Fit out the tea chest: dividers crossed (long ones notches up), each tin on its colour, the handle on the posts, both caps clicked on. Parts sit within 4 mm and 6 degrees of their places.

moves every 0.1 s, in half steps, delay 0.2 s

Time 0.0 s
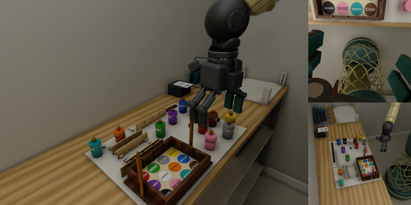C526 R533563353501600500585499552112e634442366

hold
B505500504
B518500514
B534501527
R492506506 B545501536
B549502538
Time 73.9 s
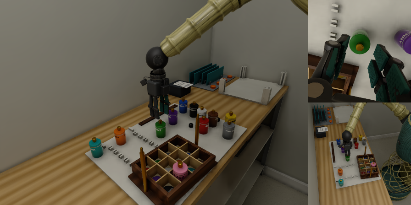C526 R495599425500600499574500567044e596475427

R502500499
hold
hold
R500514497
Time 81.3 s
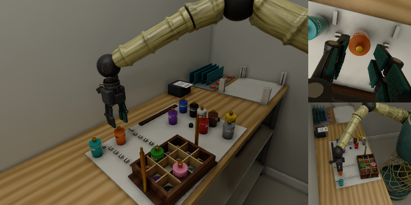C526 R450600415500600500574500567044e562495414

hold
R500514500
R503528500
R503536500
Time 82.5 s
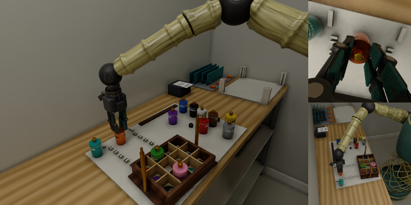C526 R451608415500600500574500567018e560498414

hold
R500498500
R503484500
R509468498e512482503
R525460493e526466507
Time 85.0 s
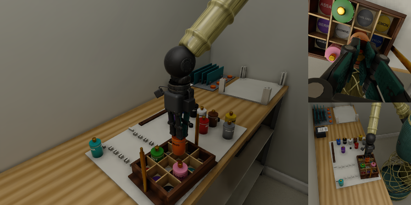C526 R511591376500600500574500567011e597454405

hold
hold
hold
R500506500
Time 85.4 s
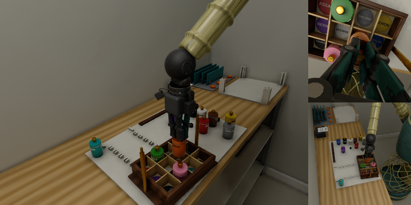C526 R511591376500600500574500567011e597454405

R500514500
R500526500
R500536500
R500544500e472518500
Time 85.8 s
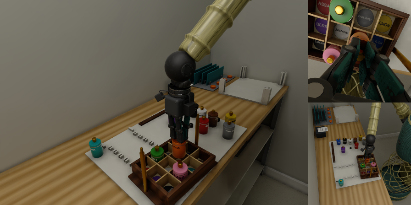C526 R511594376500600500574500567011e595455404

R500546500e472520500
R500538500e475516497
R500526500e482510496
R500512500e490504500
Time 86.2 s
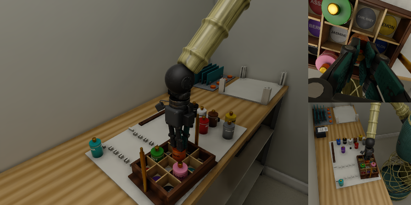C526 R511603376500600500574500567011e590458404

Re497502500
hold
hold
R502500499500500500517
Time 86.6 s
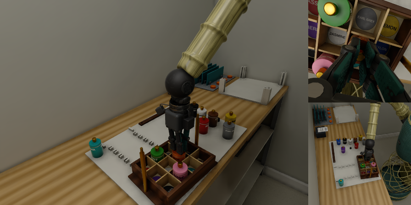C526 R511605376500600500574500567011e588459404

hold
hold
hold
R499498498
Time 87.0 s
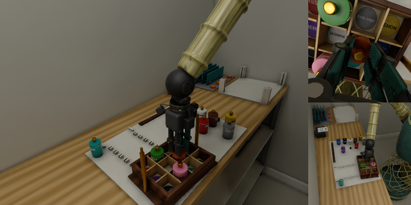C526 R511605376500600500574500567028e589459404

R499484498
R498466501
R502438509e543480509
R506420521500502500516e561476518
R512428547e566484529
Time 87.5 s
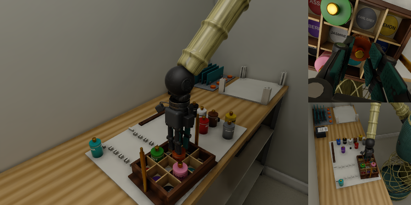C526 R511600376500600500574500567028e593456404

R517452573e562498540
R520482589e553510547
R523506597e544518549
R534518598e544522549
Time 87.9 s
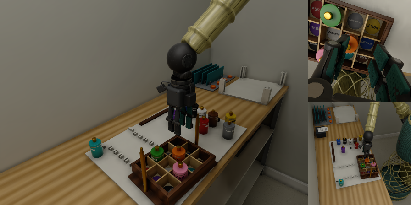C526 R513587385499600500574500567044e604454410

R545520595e550520547
R557520588e556516542
R566522580e563512537
R574522574e569510535
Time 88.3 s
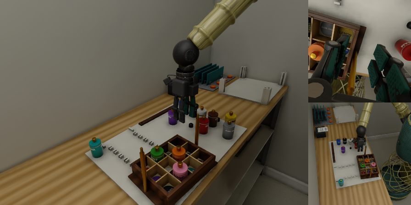C526 R522590409500600499574501567044e618459423

R578520566e571508528
R572518555e564508523
R556514545502498499500e549508517
R534518527e523506510
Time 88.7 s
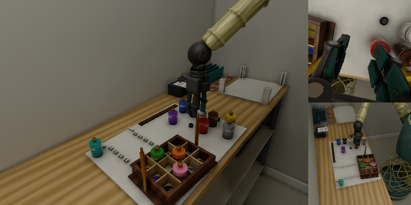C526 R536595422499600499574501567044e630461429

R514522512502500499500e501506507
R504516505e492504503
Re494500499
hold
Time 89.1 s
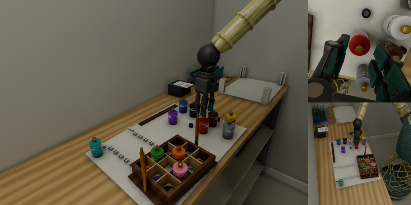C526 R544599429500600500574501567044e636463432

R500498497
hold
hold
R499500498
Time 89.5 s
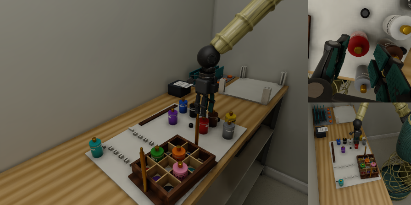C526 R545600429500600500574500567044e636463432

hold
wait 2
R500512497
R502526496
R502534496e482512506
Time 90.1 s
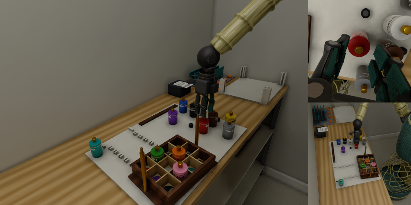C526 R545600429500600500574500567044e635463432

R500534497500500500485e481514508
R502524499e487510506
R500510500e494504502
Re498500501
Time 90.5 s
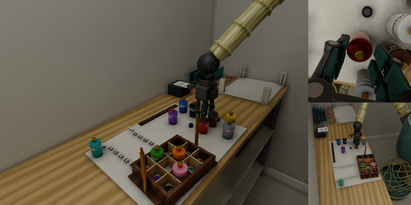C526 R545607428500600500574500567031e631466433

hold
R500500500500500500471
hold
hold
